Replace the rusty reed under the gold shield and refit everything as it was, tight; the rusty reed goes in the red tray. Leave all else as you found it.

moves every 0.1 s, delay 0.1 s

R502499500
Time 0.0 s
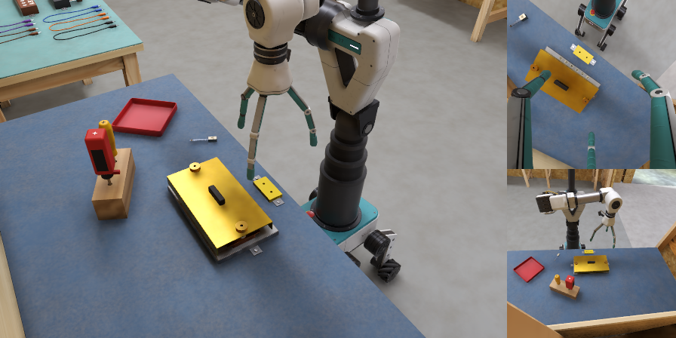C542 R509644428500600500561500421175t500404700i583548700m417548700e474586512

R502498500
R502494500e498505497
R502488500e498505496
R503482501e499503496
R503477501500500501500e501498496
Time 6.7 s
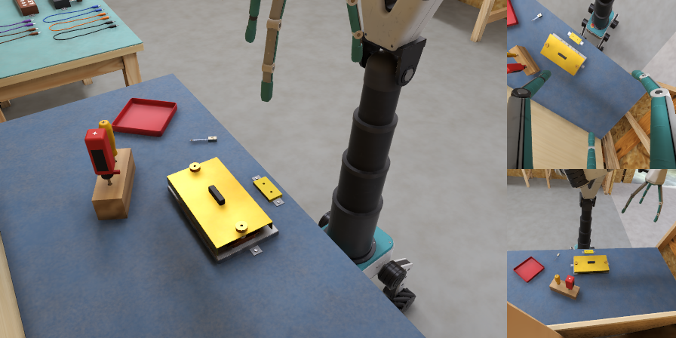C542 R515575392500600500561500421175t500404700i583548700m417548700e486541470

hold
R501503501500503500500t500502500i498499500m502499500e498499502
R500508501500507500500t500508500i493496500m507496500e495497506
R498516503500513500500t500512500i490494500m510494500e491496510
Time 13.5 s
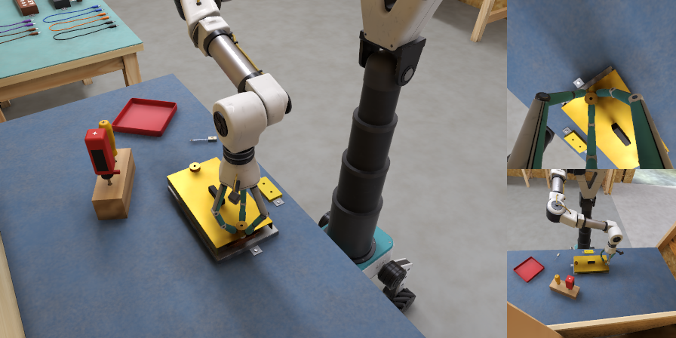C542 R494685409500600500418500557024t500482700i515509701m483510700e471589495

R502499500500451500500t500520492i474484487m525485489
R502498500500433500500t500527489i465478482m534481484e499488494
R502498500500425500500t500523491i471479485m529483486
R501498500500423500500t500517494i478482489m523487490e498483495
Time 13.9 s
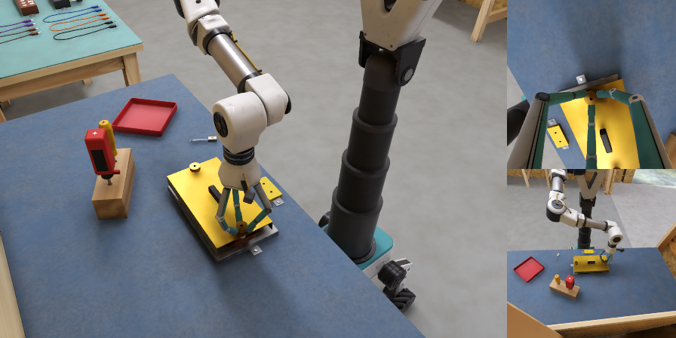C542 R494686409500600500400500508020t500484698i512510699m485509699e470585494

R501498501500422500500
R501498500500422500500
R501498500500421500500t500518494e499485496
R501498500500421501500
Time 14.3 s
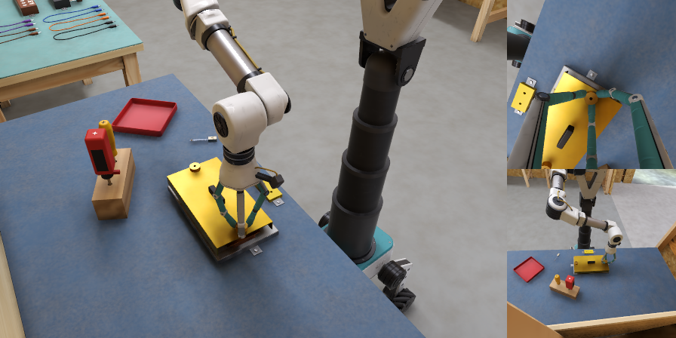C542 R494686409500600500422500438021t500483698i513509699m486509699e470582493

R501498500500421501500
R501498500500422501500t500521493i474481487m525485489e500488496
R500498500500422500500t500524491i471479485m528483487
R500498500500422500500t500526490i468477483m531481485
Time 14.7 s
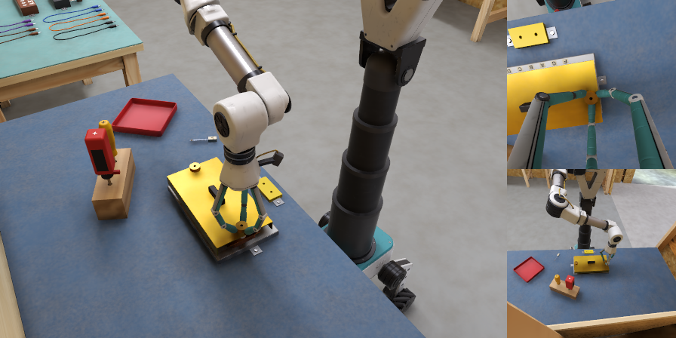C542 R494686409500600500497500400020t500483698i513509699m486509699e470578491

R500498500500421500500e501490495
R500497500500421500500
R500497499500421501500
R500498499500422501500e502489494
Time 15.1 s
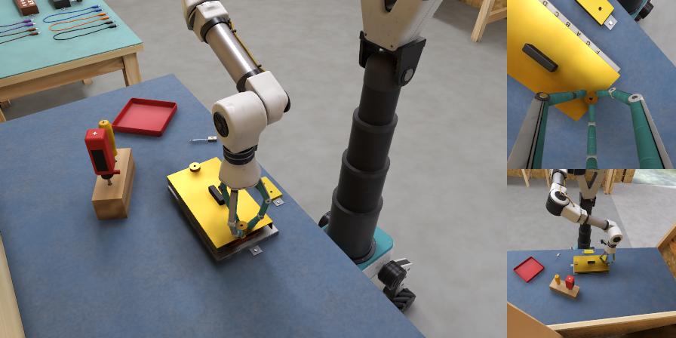C542 R494686409501600500575499433020t500483698i513509699m486509699e470575490

R500498499500422501500
R500497499500422500500
R501497499500421500500
R501497499500421500500i468476482m530480484e501493497
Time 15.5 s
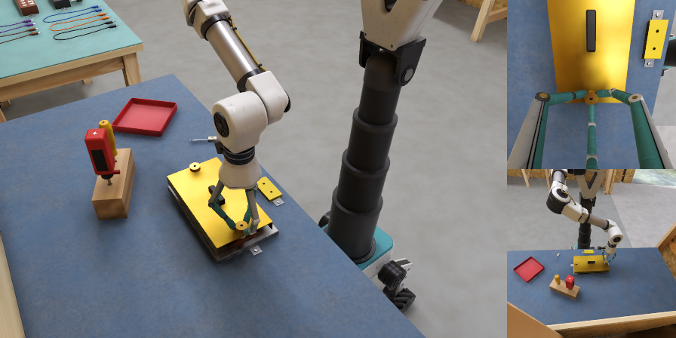C542 R494686410500600500599500513020t500483698i513509699m486509699e470572488

R501497499499421500500
R501497499499421500500e501491497
R501497499499422500500
R502497499500422500500
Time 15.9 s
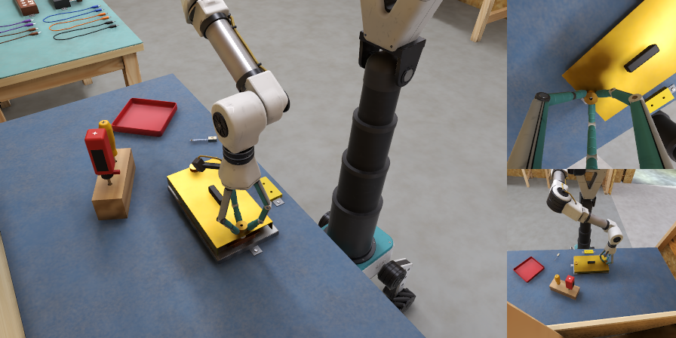C542 R494685410500600500554499584020t500483698i513509699m486509699e470570488

R502498499500426500500i469475483e502494496
R502498499500445500500
hold
hold
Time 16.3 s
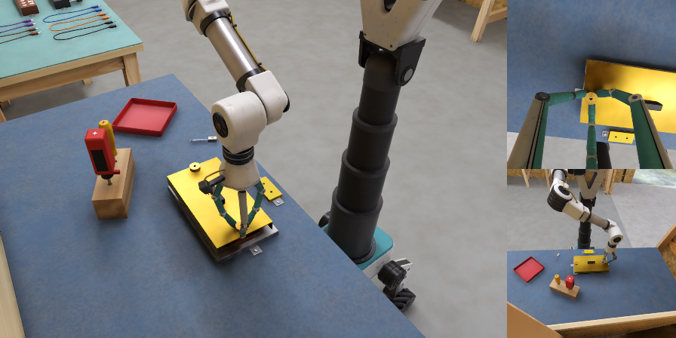C542 R494685410500600501476500597020t500483698i513508699m486509699e471568486

hold
hold
hold
R502498499500504500500t500513496i484487493m516489494
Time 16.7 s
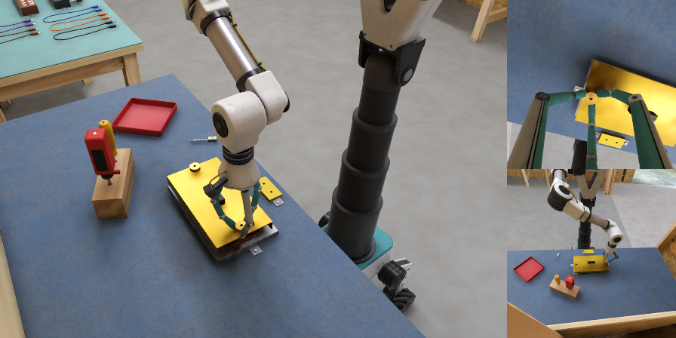C542 R494685410500600500466500594020t500483698i513508699m486509699e471568486

R502497499500512500500t500499500i500500501m500500501
R502498499500533500500i501500500m499500500
R502498500500554501500t500498500i501500499m499500499
R502499500500570501500t500498500i500500499m499499499e499505502
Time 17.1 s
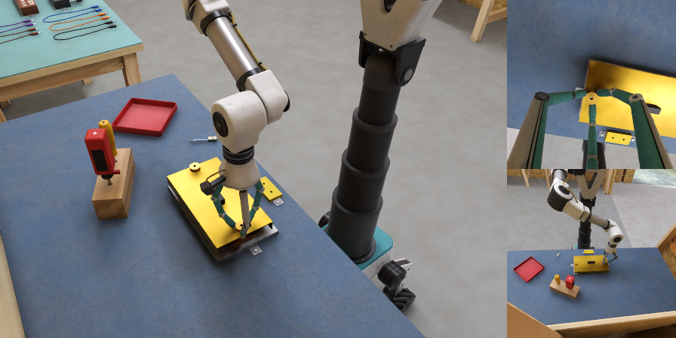C542 R494685409500600500485500599025t500482698i516509700m484512700e471568486

R501499500500577500500t500497500i501501499m499499499
R501499500500579500500i501502500m498500500
R501499501500579500500t500500499e498506504
R501499501500579500500t500501500
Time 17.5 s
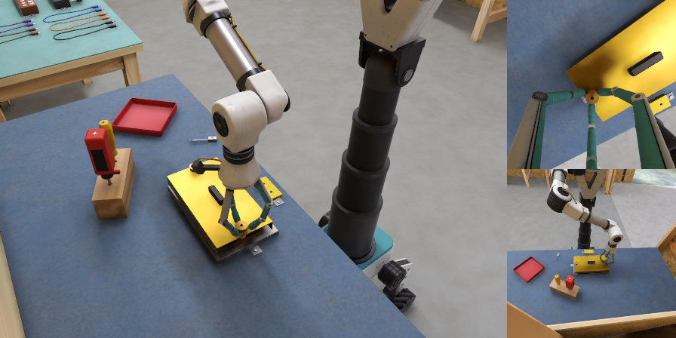C542 R494685409500600500563500578029t500479698i518511699m482511699e471570487

R501500501500579500500t500500501i502501500m499501500
R502500500500580500500t500498501m498501500e499508503
R502500500500580500500
R501499499500580500500i501500500
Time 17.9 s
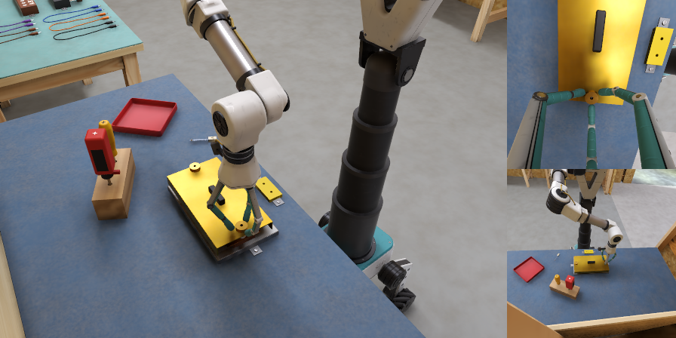C542 R494685409500600500600500502032t500478699i519512700m481512699e470572489

R501499500500579500500e499509504
R501499500500579500500t500499501m500500501
R501499500500579500500e500508502
R502499500500580500500
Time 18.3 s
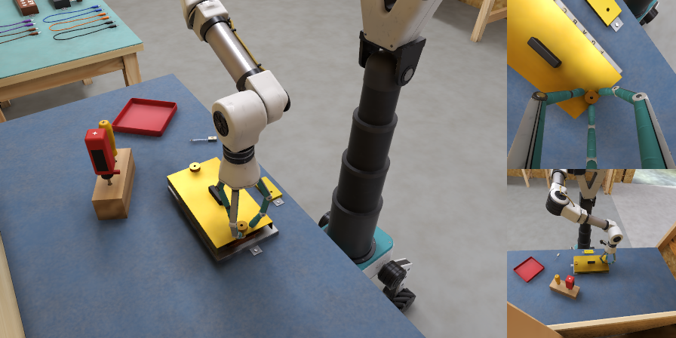C542 R494685409500600500565500424034t500477700i520512700m480512700e470575490

R502499500500580500500e499509505
R502499500500580500500
R501499500500579500500e500510504
R501499500500579500500
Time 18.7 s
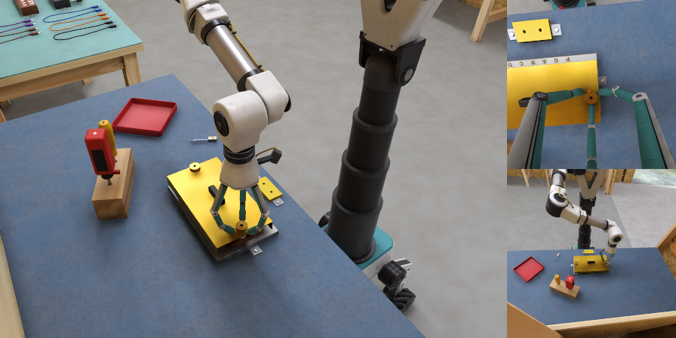C542 R494685409500600500483500401034t500477700i520512700m480512700e470578491

R501499500500579500500
R501499501500580500500e500513505
R502499500500580500500
R501499500500580500500e501512503
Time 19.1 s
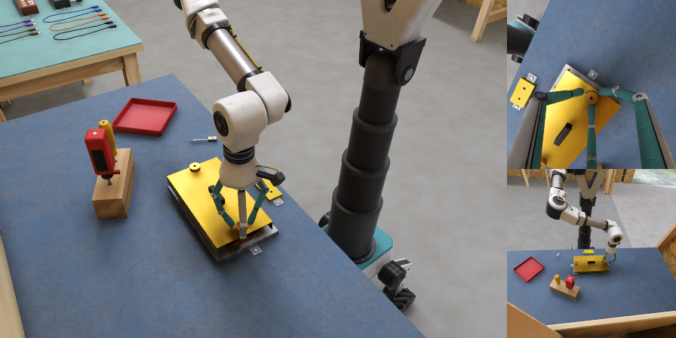C542 R494685409500600500408500460034t500477700i520512700m480512700e470583493

R502499500500575500500
R501499500500555500500
R501499500
hold
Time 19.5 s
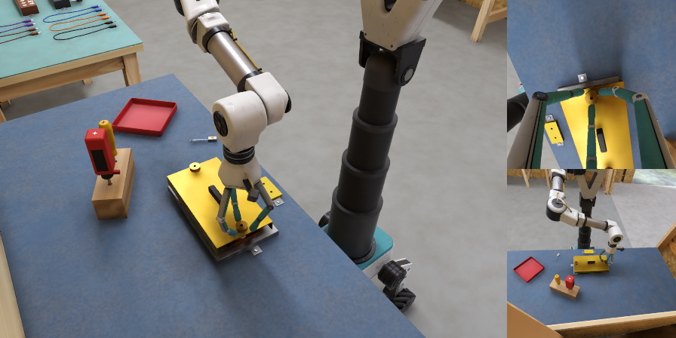C542 R494685409500600500403500523034t500477700i520512700m480512700e470586494

R502499500500504500500
hold
hold
hold
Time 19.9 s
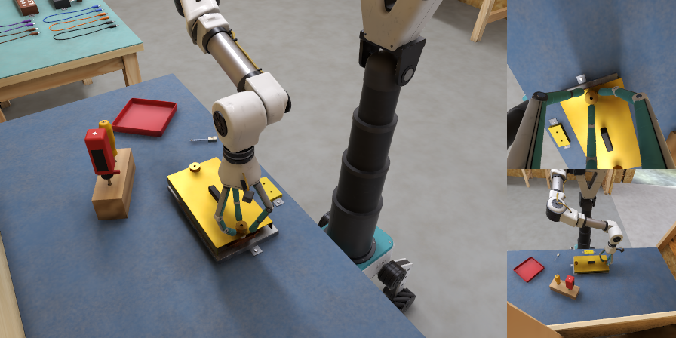C542 R494685409500600500404500529034t500477700i520512700m480512700e470586494

R501499500500497501500t500506500i496497500m505497500
R501499500500494501500
R501499500500491501500t500506500i496497500m505497500
R501499500500491500500t500501500i495498500m505497500
R501499500500490500500t500503499i499499500m502499499
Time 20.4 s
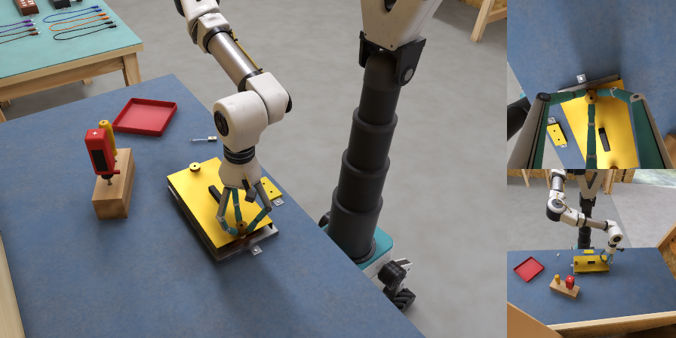C542 R494685409500600500403500523025t500481700i516509700m484509700e470586494

R501499500500487500500t500507498i495497498m507496497
R502499500500469500500t500512496i490493496m513494495e499492497
R501499500500449500500t500514495i486491494m516492494
R501499500500433500500
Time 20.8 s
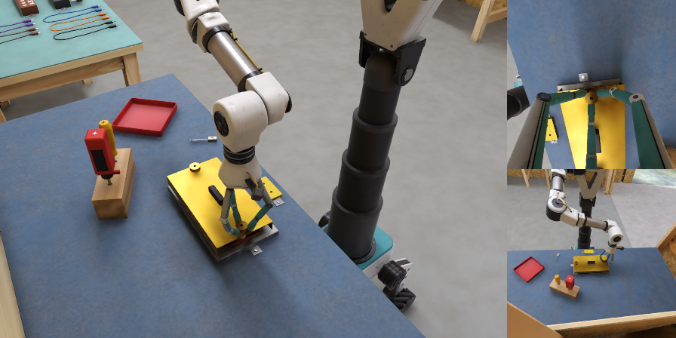C542 R494685409500600500400500502022t500483700i515509699m485509700e470586494

R501499500500425500500t500512496m515491494e499486495
R501499500500423500500i487493495
R501498500500422500500
R501498500500422500500e500487495
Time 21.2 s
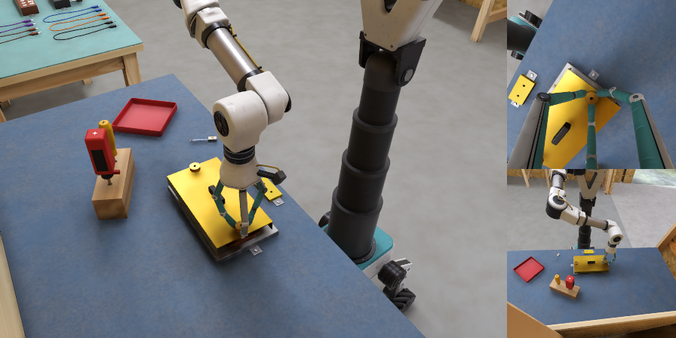C542 R494685409500600500429500429022t500483699i515508699m485509700e470581492

R501498500500421500500
R500498499500421500500
R501498499500421500500e501489495
R501498499500422500500
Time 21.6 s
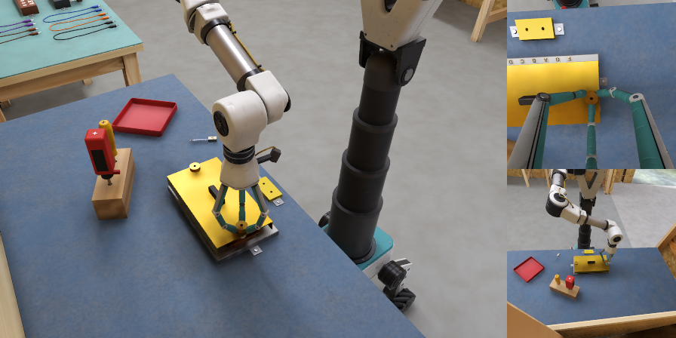C542 R494685409500600500519500402022t500483699i515509699m485509699e470577491

R501498499500422500500e501487495
R501498499500422500500
R501498499500421500500
R501498499499421500500e501492496
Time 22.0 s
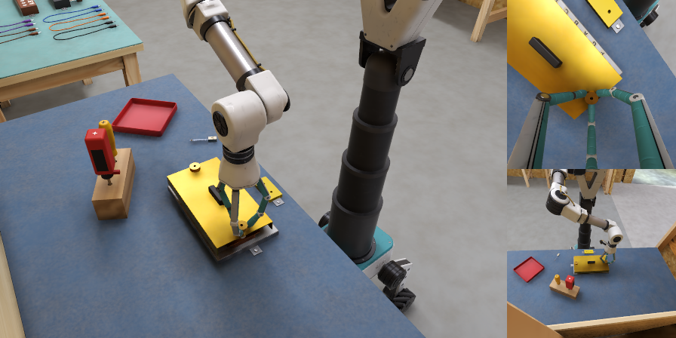C542 R494685410501600500581500442022t500483699i515509699m485509699e470574490

R501498499499421500500
R502498499499422500500
R502498499500422501500e502493495
R502498499500422501500
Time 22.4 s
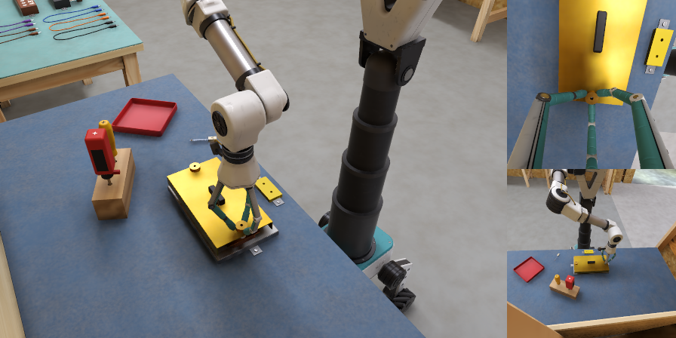C542 R494685409501600500597499524022t500484699i515509699m485509700e470572489

R502498499500421500500e502492496
R502498500500421500500
R502498500500421500500e501492498
R502498500500421500500
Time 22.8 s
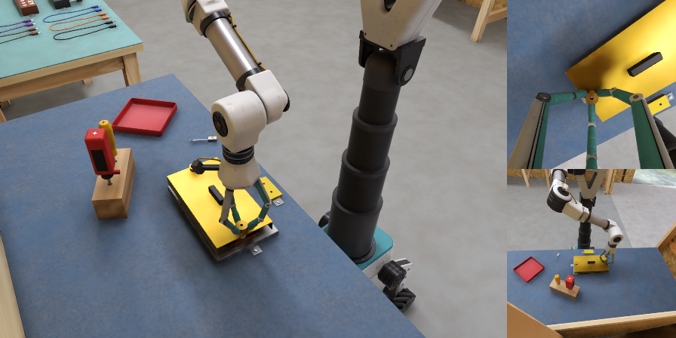C542 R494685409500600500544500590022t500484699i515509699m485509700e471569487

R502498500500425500500
R502498500500446500500
R501498500500469500500
hold
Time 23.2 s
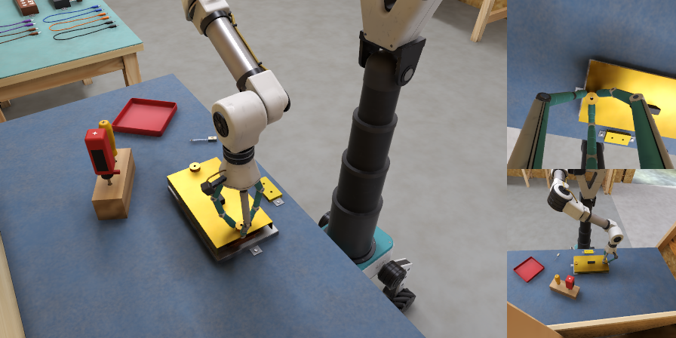C542 R494685409500600501472500596022t500484699i515509699m485509700e471568486

hold
hold
Rt500511497i486492495
R502498500500503500500t500505499i493496498m508495498e500497500
R502498500500507500500t500501500i501500500m501500500
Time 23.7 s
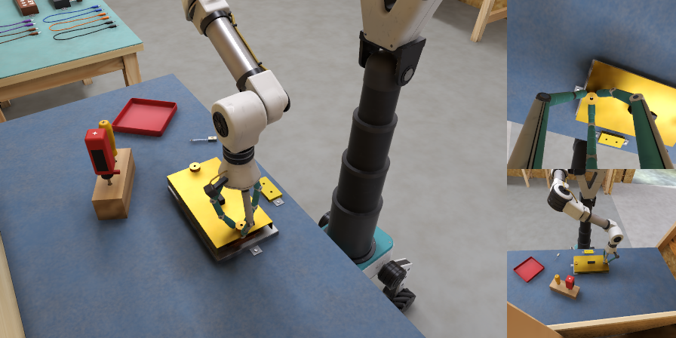C542 R494685409500600501466500594022t500483699i515509699m485509700e471568486

R502498500500522500500t500499500m499501500
R502499500500544501500t500499500i501501500
R501499501500563501500t500498500i501501500m498500500e499504502
R501500501500574500500t500497500i501502500m498500500
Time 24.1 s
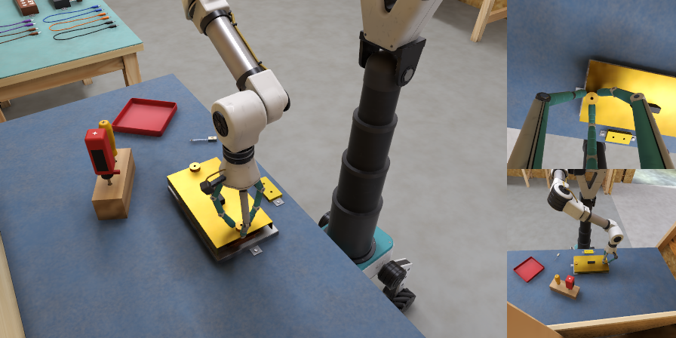C542 R494685409500600500485500599026t500482700i517510700m483511700e471568486

R501499500500577500500t500496500i502502500m497501500
R501499500500579500500e499507502
R501499500500579500500i502500500
R501499500500580500500t500499500
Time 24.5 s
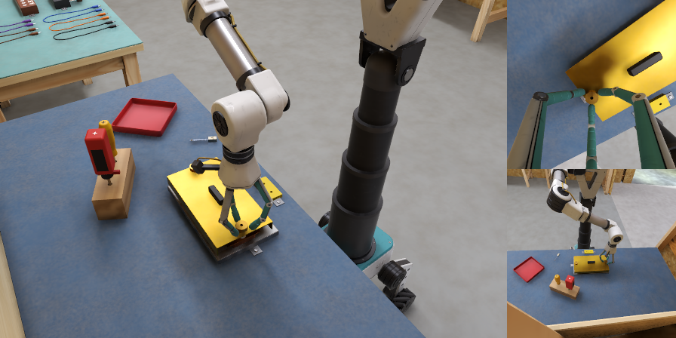C542 R494685409501600500563500578032t500478700i519512700m480512700e470570488

R502500500500579500500i501500500m500500499e499507503
R502499500500579500500
R502499500500579500500
R502499500500580500500e499508503
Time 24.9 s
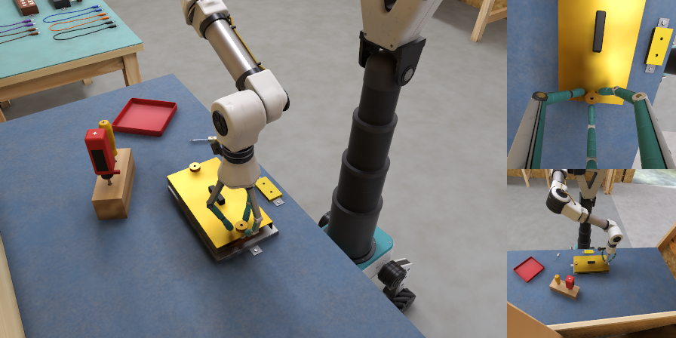C542 R494685409501600500600499502034t500477700i520512700m480512699e470572489

R501499500501580500500
R501499500500580500500
R501499500500580500500e499509504
R501499500500579500500
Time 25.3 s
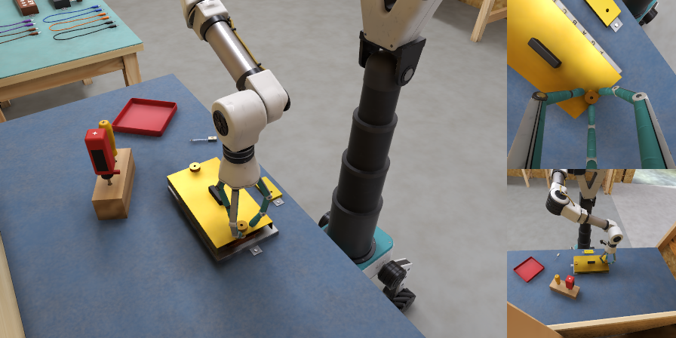C542 R494685409500600500565500424034t500477700i520512700m480512699e470575490

R501499500500579500500
R502499500500579500500e500511504
R502499500500580500500
R502499500500580500500e500510504
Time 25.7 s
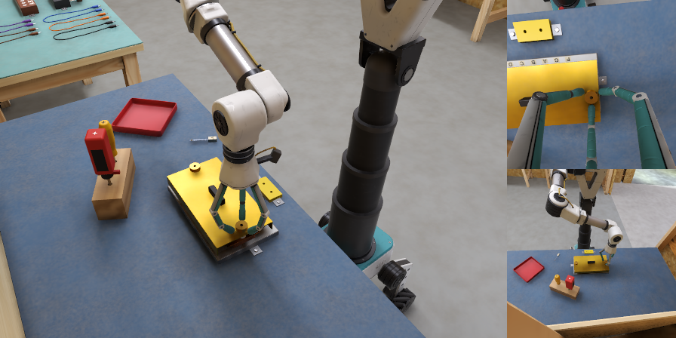C542 R494685409500600500483500401034t500477700i520512700m480512699e470578491

R502500500500580500500
R501499500500579500500
R501499500500579500500e501514504
R501499500500579500500
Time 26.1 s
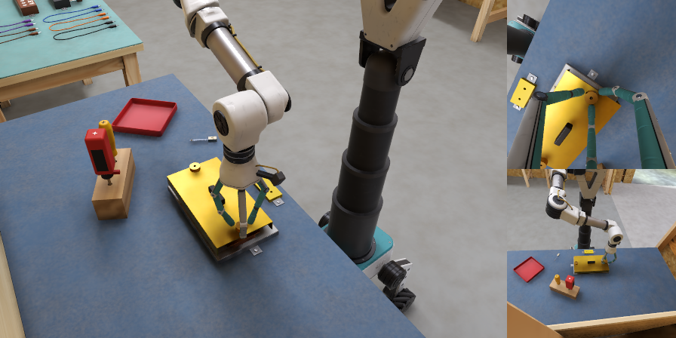C542 R494685409500600500408500460034t500477700i520512700m480512699e470583493

R501499500500567500500e501509502
R501499500500543500500
hold
hold
